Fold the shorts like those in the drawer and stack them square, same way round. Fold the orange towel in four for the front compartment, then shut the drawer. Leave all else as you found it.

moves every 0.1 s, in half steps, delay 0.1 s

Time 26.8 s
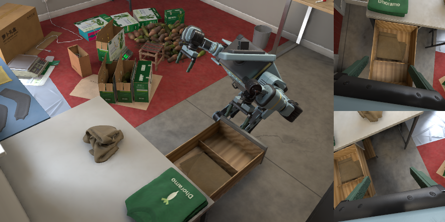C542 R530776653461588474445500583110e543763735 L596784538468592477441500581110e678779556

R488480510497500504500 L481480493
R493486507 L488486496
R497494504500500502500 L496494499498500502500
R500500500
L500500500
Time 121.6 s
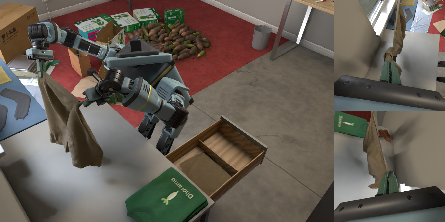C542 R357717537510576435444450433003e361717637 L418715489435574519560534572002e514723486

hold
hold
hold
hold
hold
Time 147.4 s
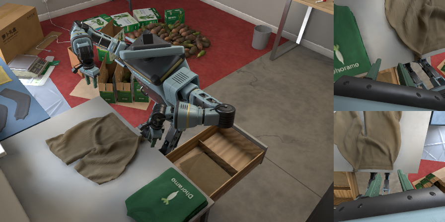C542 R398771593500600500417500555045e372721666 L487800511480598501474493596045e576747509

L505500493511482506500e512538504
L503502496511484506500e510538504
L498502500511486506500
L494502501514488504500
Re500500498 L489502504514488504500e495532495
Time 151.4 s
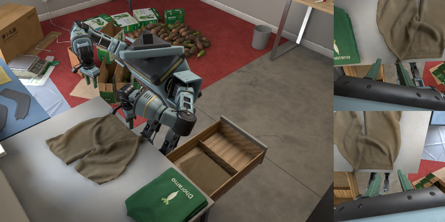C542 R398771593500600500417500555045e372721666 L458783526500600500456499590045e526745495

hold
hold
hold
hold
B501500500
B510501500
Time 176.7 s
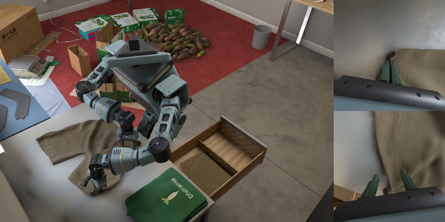C542 R453836531499600491402500519057e391770579 L419847464487599489434500575003e499773478

hold
R500508500
R500518500
R500530500
R502538500
R502542500
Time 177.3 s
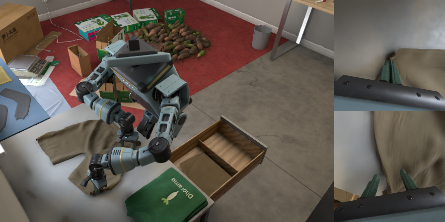C542 R453839531499600491402500519057e391772579 L419847464487599489434500575003e499773478

R500540500
R500532500
R500524500
R500512500
hold
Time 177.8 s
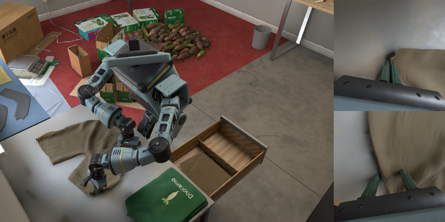C542 R453848532498600491402500519058e392777580 L419846464487599489434500575003e499773478

hold
hold
R500508500500500498497
R500508500500500498496
R500508500500500498497
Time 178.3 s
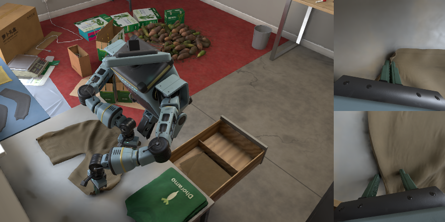C542 R453848532498600492402499519054e393777579 L419847464487599489434500575003e499773478

hold
R502508500498500498497
hold
R502508500500500498497
hold
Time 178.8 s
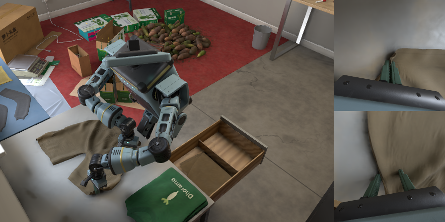C542 R453848532497600491402499519046e393777579 L419847464487599489434500575003e499773478

R502508500501500496497
hold
R502508500498500498497
hold
R502508500500500498497
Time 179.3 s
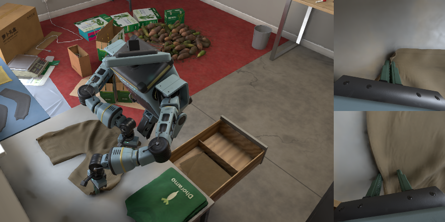C542 R453848532497600491402499519041e393777579 L419847464487599489434500575003e499773478

hold
R502508500501500496497
hold
R502508500498500498497
hold
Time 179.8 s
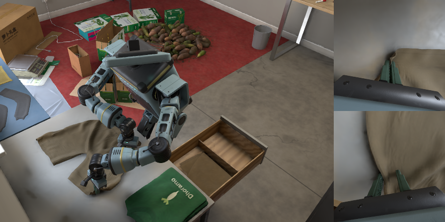C542 R453848532498600492402499519033e392777579 L419847464487599489434500575003e499773478

R502508500500500498497
hold
R502508500500500498497
hold
R502508500500500498497
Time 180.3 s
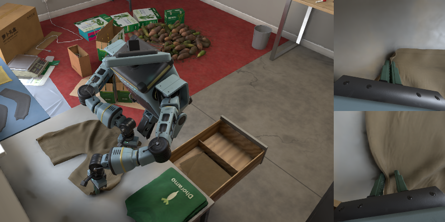C542 R453848532497600492402499519028e392777579 L419847464487599489434500575003e499773478

hold
R504508501500500498497
hold
R502508500498500498497
hold
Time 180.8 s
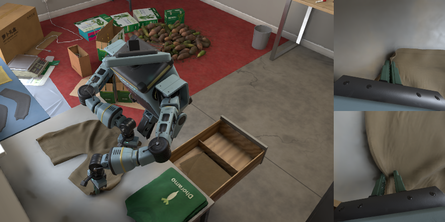C542 R453848531497600492402499519020e393777579 L419847464487599489434500575003e499773478

R502508500500500498497
hold
R502508500500500498497
hold
R502508500500500498497
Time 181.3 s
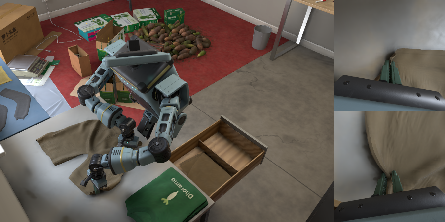C542 R453848531498600491402499519015e392777579 L419847464487599489434500575003e499773478

hold
R502508500500500498497
hold
R502508500500500498497
hold
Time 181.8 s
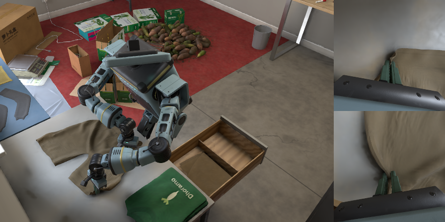C542 R453848531498600492402500519007e392777580 L419847464487599489434500575003e499773478

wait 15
R502504502 L500494500
R502498502500502500500 L500488500
R502490502500504500500e498488498 L498480500500500502500
R502480502500504498495 L498478500
R500474502500504498500 L498474502
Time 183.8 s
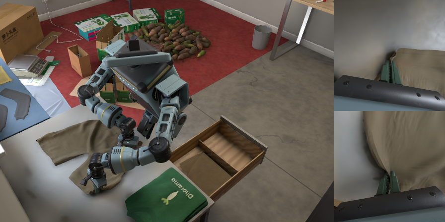C542 R453847532498600491402500520006e392776579 L418844464487599489434500575003e500773478

R498472502500506500500 L498468502498500500500
R497472504502506500500 L495464503
R497470506502506500500 L495460505498502502500
R497468506500506500500 L493456507
R495466507500508500500 L491450509e496474499
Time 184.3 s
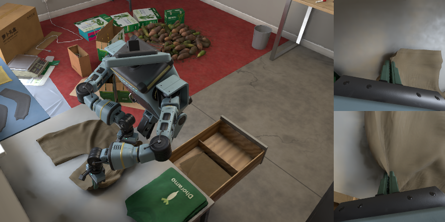C542 R452840532498600492403500525003e391772579 L417835465486598488435500576003e500769477

R492464509502508498500 L486446512e490472500
R490462513502508498500 L484444514498502502500e490474500
R490462515502510500500 L481444517e486476502
R490464515500510500500 L479442519
R485464516500510500500 L476444521500500502500
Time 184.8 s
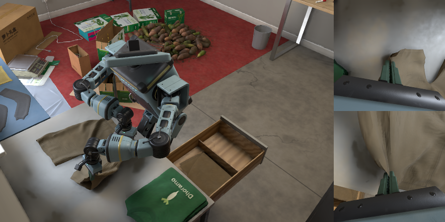C542 R450830535498600493405500532003e387767581 L414821468485598487436500576003e498763477

R483466520502510498500 L474448524498502502500
R485466520502510498500 L472448526498502502500
R482468521502510500500 L469450527
R482468523502508500500 L467452529498500502500
R480470525502508500500 L465454531
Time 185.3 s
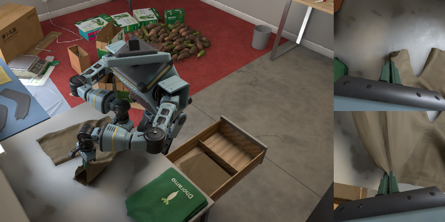C542 R446821540497600493409500541003e382762584 L406807475484598486436500577003e492757479

R478472525502510498500e475480518 L462458532498502502500e464472512
R477474527502510498500 L460460534
R477476529502510498500 L458462534498500502500
R477478529502510500500 L458464536497500504500
R475480530502510500500 L456468537
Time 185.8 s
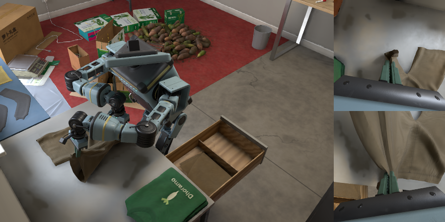C542 R440813546497600494412500548003e375758589 L396795484483597485437500578003e481751483

R475482532502508498500 L455470539
R475484532502508498500 L453474539497502504500
R475486532502510498500 L451478539e459480528
R477490531502510498500 L454482537
R477492531502508498500 L456484533
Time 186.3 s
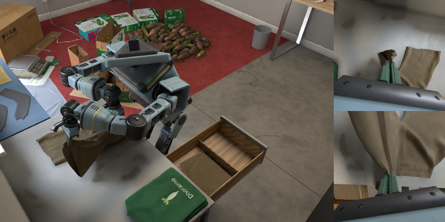C542 R432808554497600495417500556003e368755596 L384788495481597485439500579003e469746490

R479496529502506498500 L459488530497500504500
R482496525502506498500 L461490526
R484498524502506498500 L466494525497500504500
R486500522502506498500 L468496521
R489502520505504497500 L471496518
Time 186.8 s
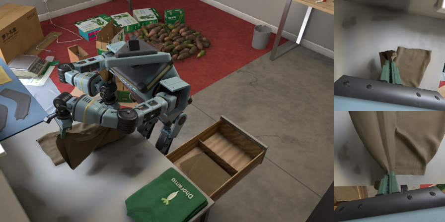C542 R426806561496600495421500561003e362754603 L374785504480597484439500579003e459745497

R491502517505504497500 L475496514
R494502515 L480498511497500504500
R496502514502502498500 L483498505
R499502508 L489498502
hold
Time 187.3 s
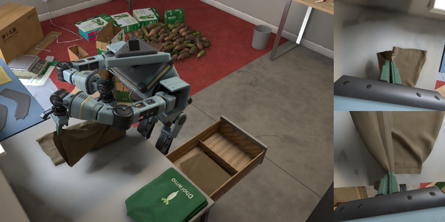C542 R423806564497600496423500564003e359755607 L369785509479596484440500580003e454744502

hold
L497500493
R504502503
hold
hold
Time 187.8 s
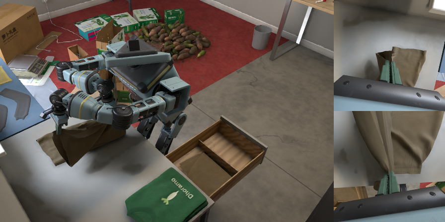C542 R423806565497600496423500564003e359755607 L368785509479596484439500580003e454744502

hold
hold
hold
hold
hold
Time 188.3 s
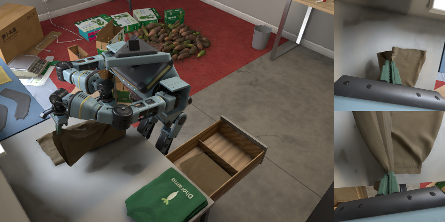C542 R423806565497600496423500564003e359755607 L368785509479596484439500580003e454744502

hold
hold
hold
hold
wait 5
R491502509502502498500 L487502506
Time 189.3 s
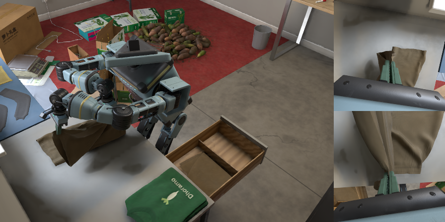C542 R423806565497600496423500564003e359755607 L368785509479596484439500580003e454744502

R475502514 L475504518499500504500
R466502521502504498500 L461508530
R464504525500506498500 L456510535499502504500e468500537
R470506524500506498500 L458510536499502504500
R476506521502506498500 L467508527
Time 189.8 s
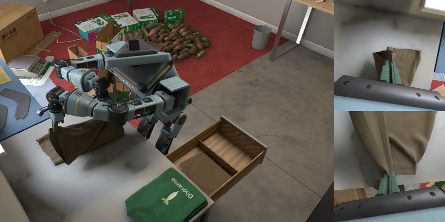C542 R415806569497600496425500567003e355756614 L360786516477596484440499580003e448745509

R488504512502504500500 L481506515
L493502503500500502500
hold
L500500498
hold
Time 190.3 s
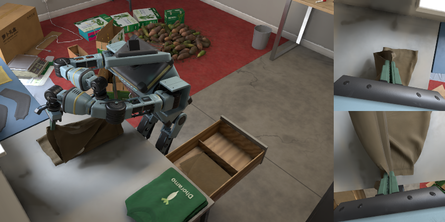C542 R413807571497600497427500568003e352756618 L357787519476596484440498580003e445746513

hold
hold
R502502498 L500500498
R505502495 L503500494 B500498500
R509500491 L508500489 B500494500
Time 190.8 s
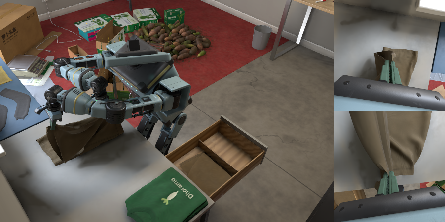C542 R413807571497600497427500568003e353756618 L357787519476596484441498580003e445746513

R514500488 L513500484 B500490500
R514500486 L513500484 B500488500
R515502484 L513500484 B500489500
R514502486 L512500486 B500491500
R512500490e506494489 L510500487 B500494500
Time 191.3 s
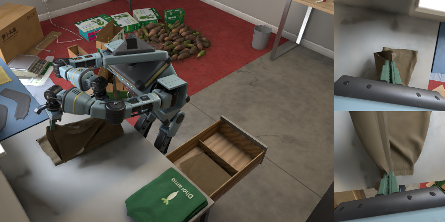C542 R413807571497600497427500568003e352756617 L357787519476596484441499580003e444746513

R507500495 L505500493
L503498496500500502500
R505500497 L503496494 B500499500
R505500495 L503500492 B500497500
R505500495 L503500494 B500496500
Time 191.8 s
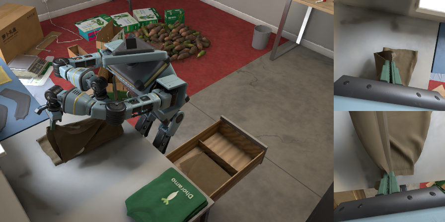C542 R413807571497600497427500568003e352755617 L357787519476596484441498580003e445746512

R507500495 L505500495 B500496500
R509500491 L508498491 B500495500
R512500490 L510500489 B500494500
R509502491 L508500489e512492490 B500493500
R510502489 L508500487 B500492500
